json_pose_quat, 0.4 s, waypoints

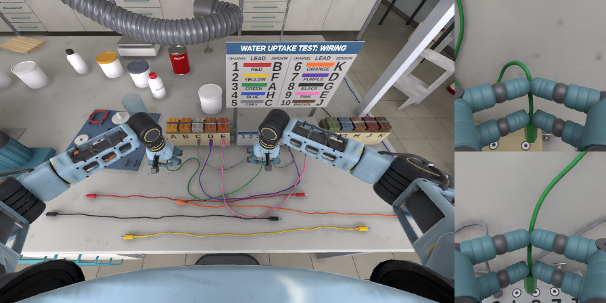R 476 -130 54, 9 -1 -100, 5 100 0, 0, tips 19 -7 109, 19 7 109, -19 9 109, -19 -9 109. L 470 225 47, 8 0 -100, -3 100 -1, 0, tips 19 6 109, 19 -8 109, -19 -8 109, -19 10 109. Base. Head 0 56. Camera 124 1 643, 55 0 -83, 0 -100 0
{"right": {"position": [0.476, -0.130, 0.054], "rotation": [0.043, 0.027, 0.999, -0.003], "gripper": 0.000, "thumb": [0.019, -0.007, 0.109], "index": [0.019, 0.007, 0.109], "middle": [-0.019, 0.009, 0.109], "ring": [-0.019, -0.009, 0.109]}, "left": {"position": [0.470, 0.225, 0.047], "rotation": [0.042, -0.014, 0.999, -0.002], "gripper": 0.000, "thumb": [0.019, 0.006, 0.109], "index": [0.019, -0.008, 0.109], "middle": [-0.019, -0.008, 0.109], "ring": [-0.019, 0.010, 0.109]}, "base": [0.000, 0.000, 0.000], "head": [0.001, 0.981]}

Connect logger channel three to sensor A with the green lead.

{"right": {"position": [0.505, -0.129, 0.024], "rotation": [0.045, 0.001, 0.999, -0.002], "thumb": [0.019, -0.003, 0.106], "index": [0.019, 0.001, 0.105], "middle": [-0.019, 0.003, 0.105], "ring": [-0.019, -0.003, 0.105]}, "left": {"position": [0.504, 0.221, 0.024], "rotation": [0.043, -0.002, 0.999, -0.004], "thumb": [0.019, 0.002, 0.106], "index": [0.019, -0.002, 0.105], "middle": [-0.019, -0.002, 0.105], "ring": [-0.019, 0.002, 0.105]}, "base": [0.000, -0.001, 0.000], "head": [0.003, 0.979]}
